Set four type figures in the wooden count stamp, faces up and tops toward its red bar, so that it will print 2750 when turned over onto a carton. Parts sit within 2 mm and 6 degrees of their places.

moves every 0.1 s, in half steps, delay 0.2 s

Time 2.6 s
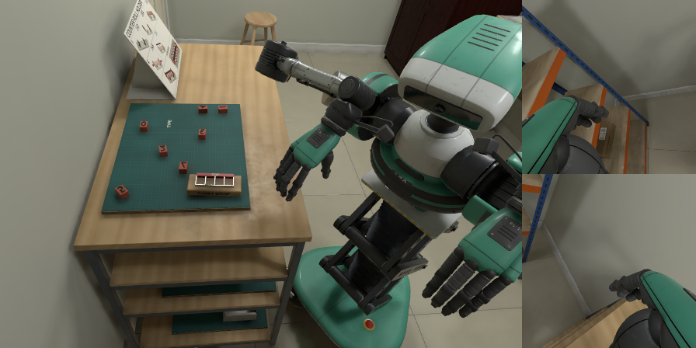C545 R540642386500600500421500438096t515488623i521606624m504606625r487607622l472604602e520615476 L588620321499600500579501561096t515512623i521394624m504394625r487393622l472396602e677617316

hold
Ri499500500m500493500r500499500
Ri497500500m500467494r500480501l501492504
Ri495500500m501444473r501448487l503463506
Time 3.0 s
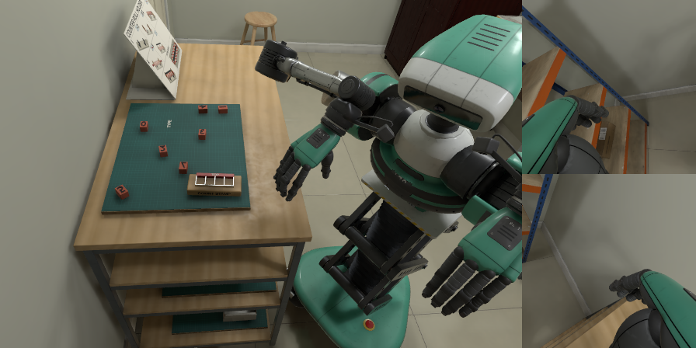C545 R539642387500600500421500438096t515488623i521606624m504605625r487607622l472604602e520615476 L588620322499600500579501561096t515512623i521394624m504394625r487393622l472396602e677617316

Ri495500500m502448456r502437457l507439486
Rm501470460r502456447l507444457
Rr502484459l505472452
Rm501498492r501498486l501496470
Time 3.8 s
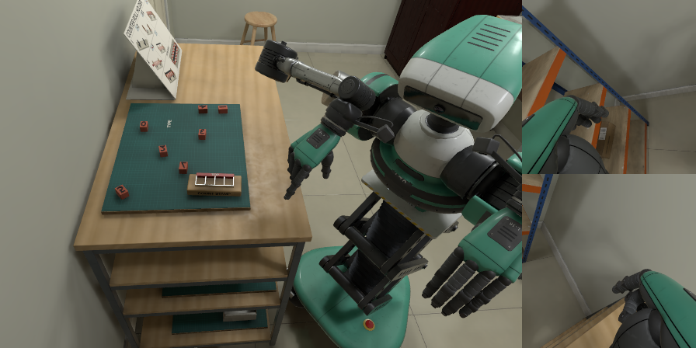C545 R539642386500600500421500438072t515488623i515605624m506544575r490540570l479539562e520615476 L588620322499600500579501561096t515512623i521394624m504394625r487393622l472396602e677617316

R509508498497502487500
R515512498495504478500
R519516497493508471500
R526518494493510463500e496516507
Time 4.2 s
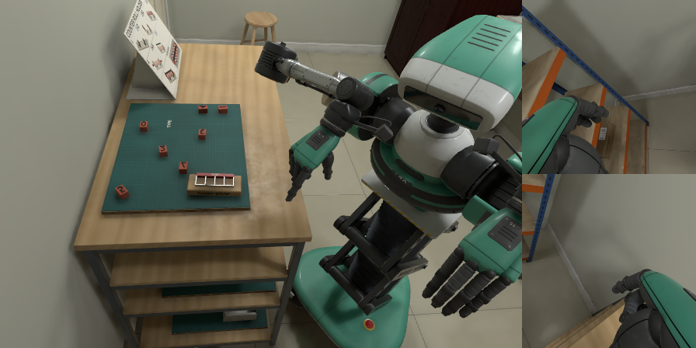C545 R542644386509600499421506439072t515488623i515605624m506543574r490540566l479539560e519617476 L588620322499600500579501561096t515512623i521394624m504394625r487393622l472396602e677617316

R533518494493512455500e495520511
R537516493491516444500e495526513
R541512492491522438500e492528516
R544504490493526430500e495530521
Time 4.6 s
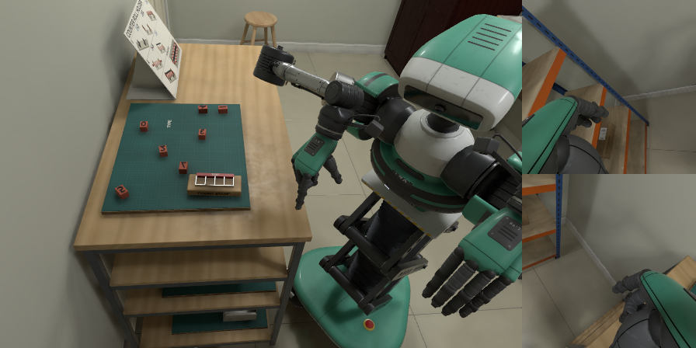C545 R549647384538592491421527446072t515488623i515605624m506543574r490540566l479539560e518621478 L588620322499600500579501561096t515512623i521394624m504394625r487393622l472396602e677617316

R544496488495530422500
R541484486495536414500
R534472486499540407500
R522460485503544398500
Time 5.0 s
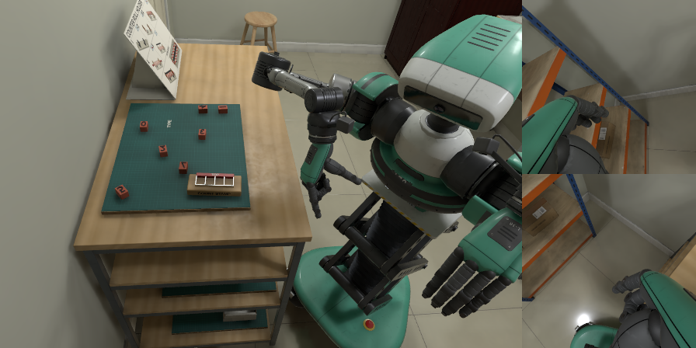C545 R560645381579555472439569462072t515488623i515605624m506543574r490540566l479539560e517628482 L588620322499600500579501561096t515512623i521394624m504394625r487393622l472396602e677617316

R505448481509548391500
R483440477512554386500
R460434478518556379500
R431432479520556371500
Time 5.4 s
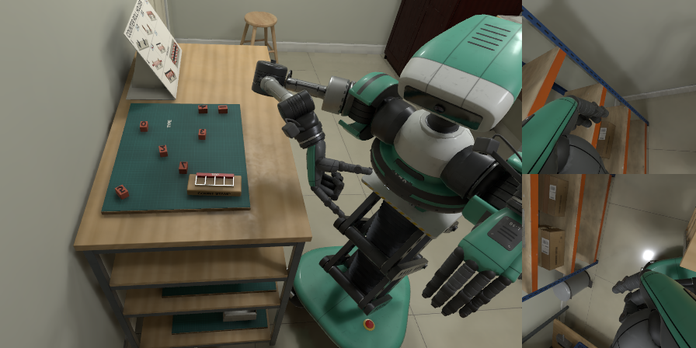C545 R561633376585500448486597478072t515488623i515605624m506543574r490540566l479539560e517637488 L588620322499600500579501561096t515512623i521394624m504394625r487393622l472396602e677617316

R398428479520556365500
R365426480517558360500
R332434489514558353500
R305454505513556349500
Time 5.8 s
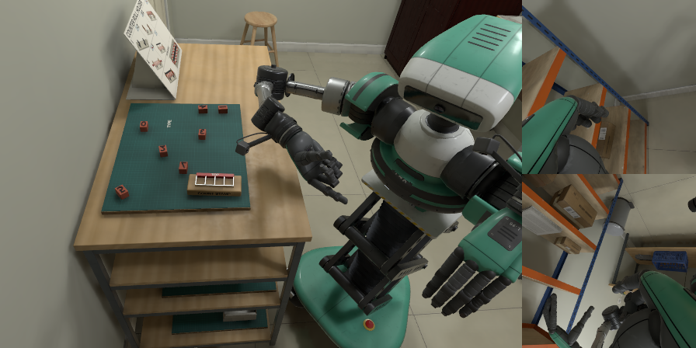C545 R541617371532451419564575480072t515488623i515605624m506543574r490540566l479539560e520644496 L588620322499600500579501561096t515512623i521394624m504394625r487393622l472396602e677617316

R286488522510554344500
R281524544509552341500
R285560561504550338500
R299590579500550337500
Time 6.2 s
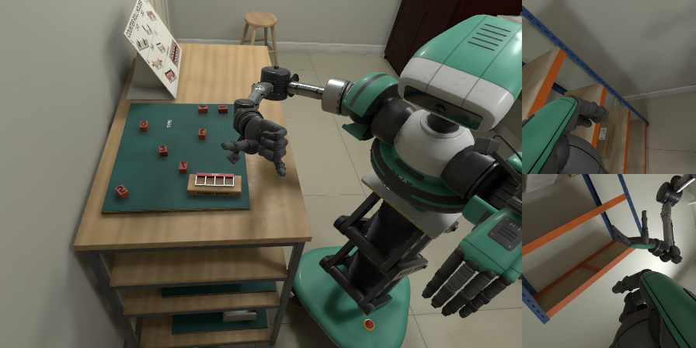C545 R496614374451471418587487452072t515488623i515605624m506543574r490540566l479539560e524648504 L588620322499600500579501561096t515512623i521394624m504394625r487393622l472396602e677617316

R317612588495552340500
R343606584492556360500
R369586570496558384500e495510488
R395568558500556401500e485498476
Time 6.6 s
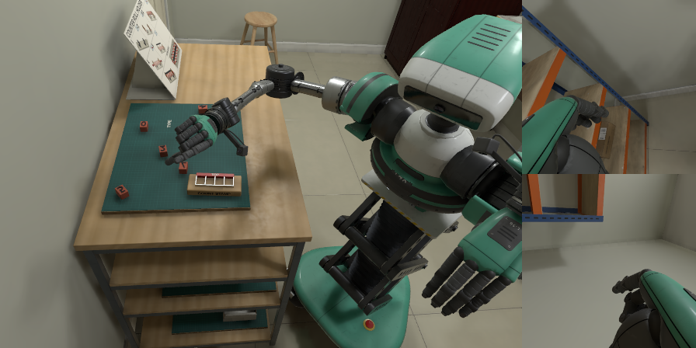C545 R459637391431541440512425435072t515488623i515605624m506543574r490540566l479539560e527650509 L588620322499600500579501561096t515512623i521394624m504394625r487393622l472396602e677617316

R420558554502552410500e483492471
R446558550504548417500e480488466
R466540537509544430500e477482459
R474510520515538450500e475474450
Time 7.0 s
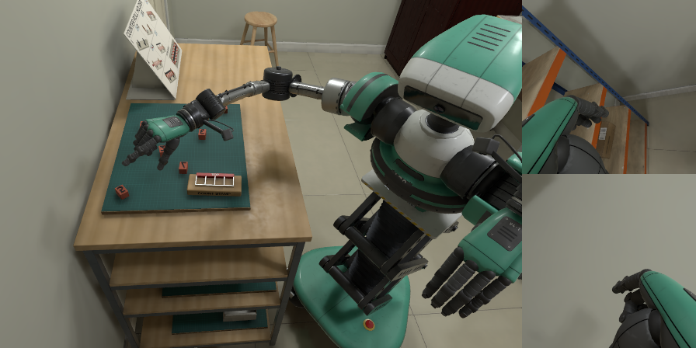C545 R443652403455581462443441443072t515488623i515605624m506543574r490540566l479539560e524649504 L588620322499600500579501561096t515512623i521394624m504394625r487393622l472396602e677617316

R480484507518532469500e473460444
R481480512519532474500e478454447
R479508534516548463500e485454455
R476544562508568452500e489460462
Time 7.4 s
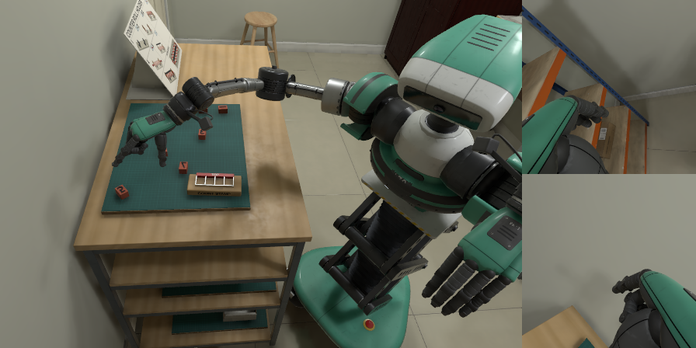C545 R438653407473594480417467455072t515488623i515605624m506543574r490540566l479539560e519643494 L588620322499600500579501561096t515512623i521394624m504394625r487393622l472396602e677617316

R475562584504582451500e493464471
R479552594504586460500e498464477
R483534599503586470500e495466478
R490514598505584479500e502466484
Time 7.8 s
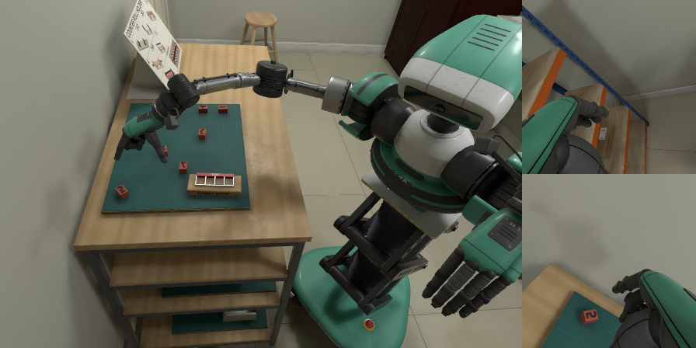C545 R435664423498600492400498504072t515488623i515605624m506543574r490540566l479539560e518635488 L588620322499600500579501561096t515512623i521394624m504394625r487393622l472396602e677618316

R494506599506580485500e498472483
R497492592506576491500e500466484
R500488589507570496500e500474485
R502478581509564498500e503472486
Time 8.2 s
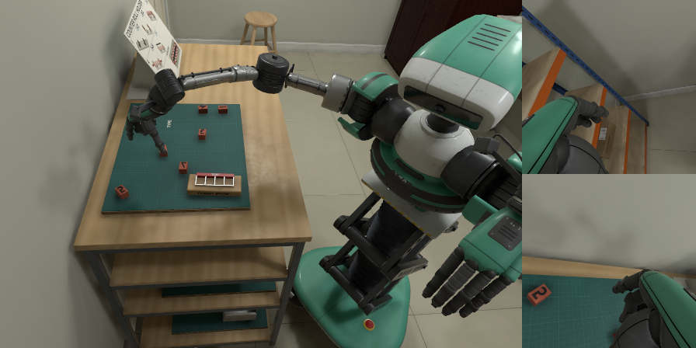C545 R433665445505600494422508562072t515488623i515605624m506543574r490540566l479539560e518629485 L588620322499600500579501561096t515512623i521394624m504394625r487393622l472396602e677618316

R506476574508558500500e503478488
R509476564507550504500e501482494
R509478554507542504500e503484495 Le502500500
R507480545505534503500e501486494
